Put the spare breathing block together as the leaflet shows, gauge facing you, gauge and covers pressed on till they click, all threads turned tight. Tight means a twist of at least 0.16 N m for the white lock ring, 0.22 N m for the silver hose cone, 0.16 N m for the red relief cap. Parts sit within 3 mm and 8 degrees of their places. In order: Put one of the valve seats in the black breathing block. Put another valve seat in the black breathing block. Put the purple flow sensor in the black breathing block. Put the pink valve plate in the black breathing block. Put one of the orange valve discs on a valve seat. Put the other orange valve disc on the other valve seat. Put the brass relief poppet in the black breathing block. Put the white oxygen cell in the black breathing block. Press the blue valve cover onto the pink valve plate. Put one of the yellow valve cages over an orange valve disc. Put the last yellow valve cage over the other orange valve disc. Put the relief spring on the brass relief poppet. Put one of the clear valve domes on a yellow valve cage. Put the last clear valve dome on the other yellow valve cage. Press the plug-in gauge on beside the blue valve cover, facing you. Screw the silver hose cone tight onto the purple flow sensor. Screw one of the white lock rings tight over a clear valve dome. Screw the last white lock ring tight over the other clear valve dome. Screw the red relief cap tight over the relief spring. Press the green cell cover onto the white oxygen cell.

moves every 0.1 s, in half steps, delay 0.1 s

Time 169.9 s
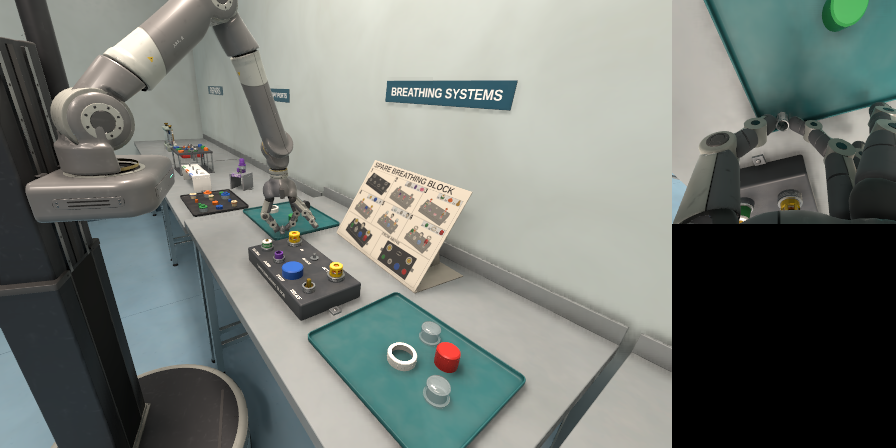C523 R455608504504600501596496528015t500478675i530611668m500516678r470610669e420449471

R512438419500506500500i500492505r500497502
R517450406499508502500i500492505
R520462401499508502500
R522470397499508502500
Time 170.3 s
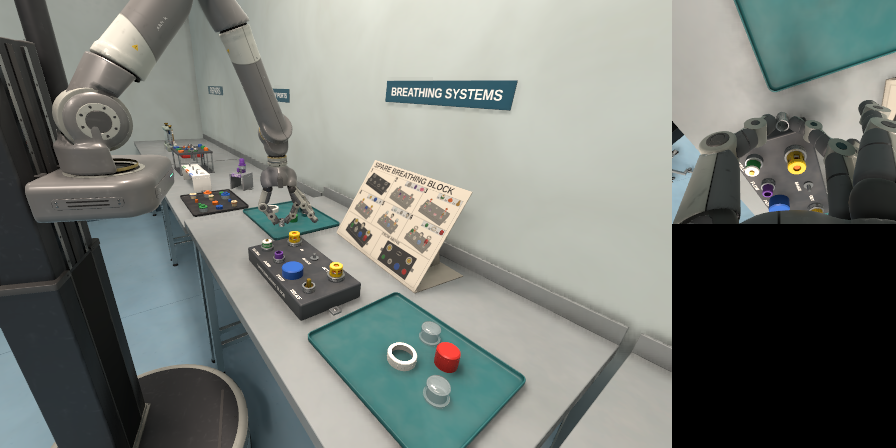C523 R458596488504600501597496524015t500478675i530603673m500516678r470604673e418440459

R525474397499508502500
R526478398498508499500
R531482398498508499500
R531484398499508502500
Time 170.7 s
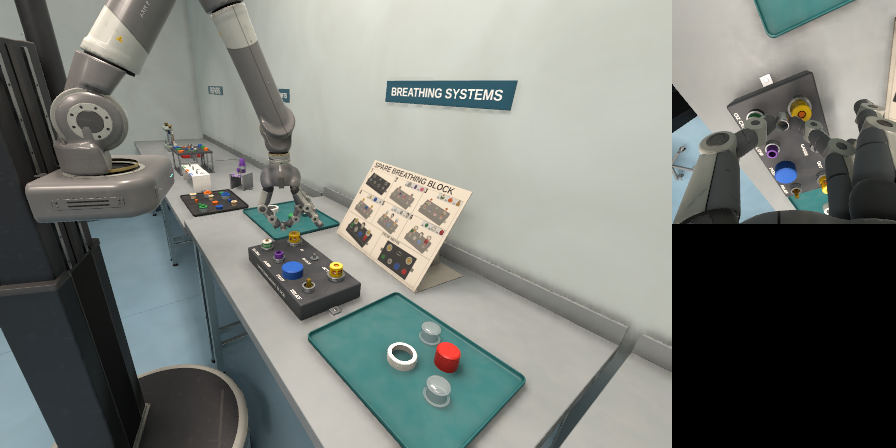C523 R463590466504600501598496518015t500478675i530599675m500516678r470604673e418434445

R535488398499508502500
R538490397498508499500
R540492398498508499500
R542494399500508500500
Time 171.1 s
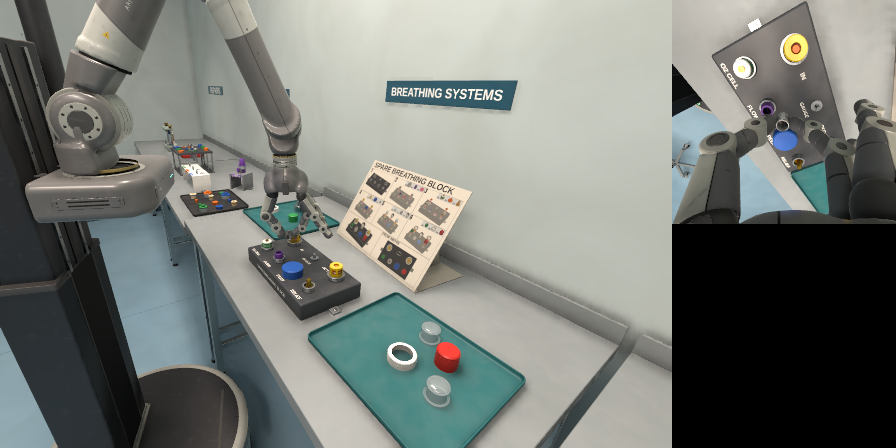C523 R471587443503600501599496512015t500478675i530599675m500516678r470604673e420433433

R545500401500508500500
R547504402498508499500
R544512412497508501500
R538518425498506499500
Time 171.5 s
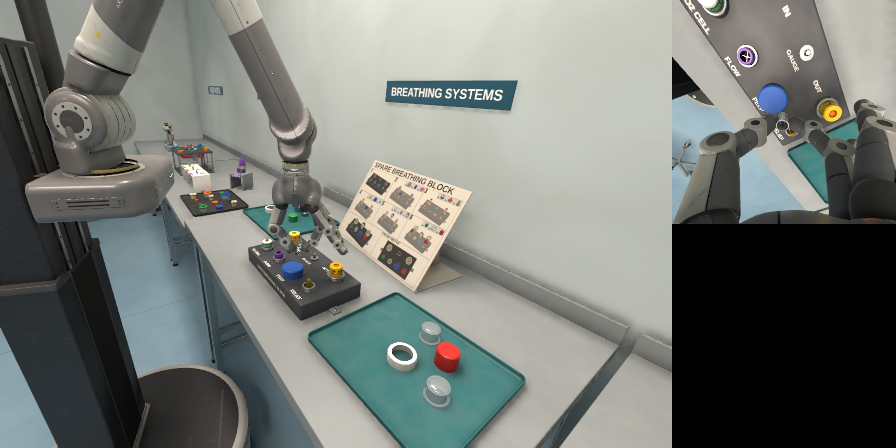C523 R481587421503600501600496506015t500478675i530599675m500516678r470604673e425435423

R525522452498504499500
R512524479
R505516496
R500508500
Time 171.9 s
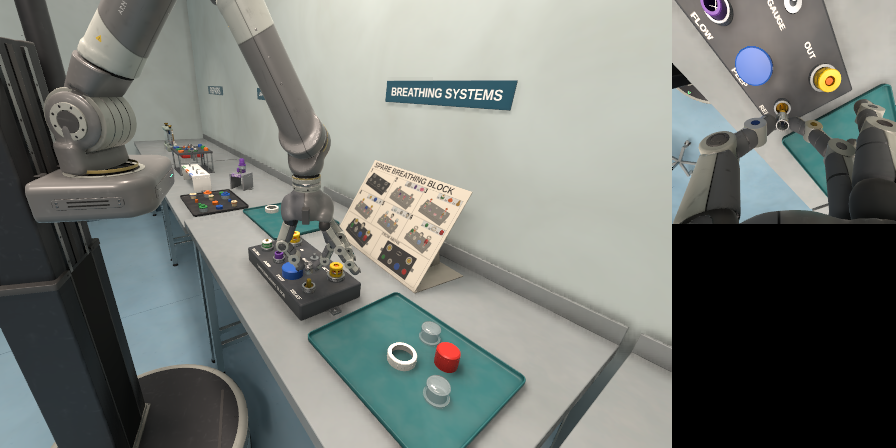C523 R487592409503600500600497503015t500478675i530599675m500516678r470604673e432440418

hold
hold
hold
R500506500505500503500
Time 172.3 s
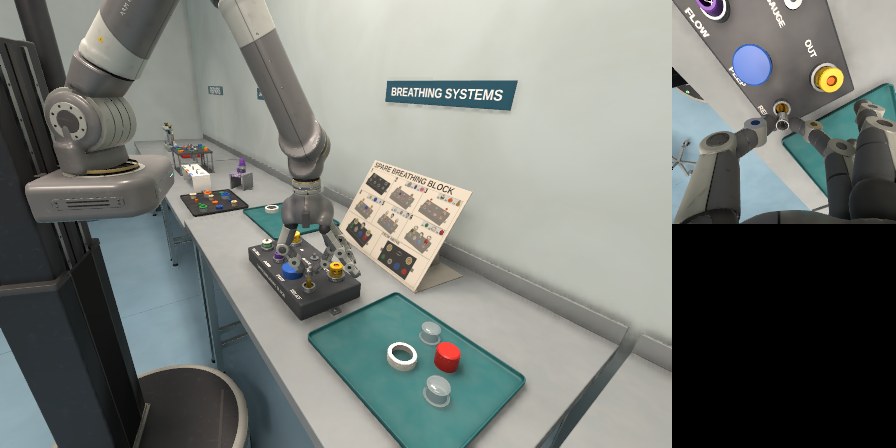C523 R487593409504600500600496503015t500478675i530599675m500516678r470604673e432440418

R501512498509500505500
R501518498
R500520500
R499522502
